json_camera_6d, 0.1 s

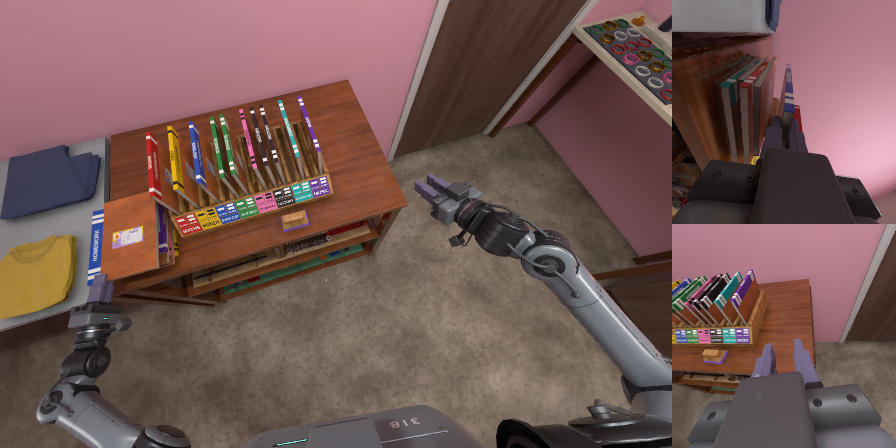R 224 -101 611, -44 -58 69, 87 -46 18, 28. L -647 154 678, -16 -91 37, 3 -38 -92, 12. Base. Camera 789, 0 -36 -93
{"right": {"position": [0.224, -0.101, 0.611], "rotation": [-0.215, -0.676, -0.705, 0.870, -0.461, 0.175], "gripper": 0.028}, "left": {"position": [-0.647, 0.154, 0.678], "rotation": [-0.987, 0.134, -0.084, 0.027, -0.382, -0.924], "gripper": 0.012}, "base": [0.000, 0.000, 0.000]}

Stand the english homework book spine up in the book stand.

{"right": {"position": [0.224, -0.102, 0.611], "rotation": [-0.215, -0.675, -0.706, 0.870, -0.461, 0.175], "gripper": 0.028}, "left": {"position": [-0.647, 0.121, 0.631], "rotation": [-0.975, 0.156, -0.155, 0.093, -0.345, -0.934], "gripper": 0.000}, "base": [0.000, 0.000, 0.000]}
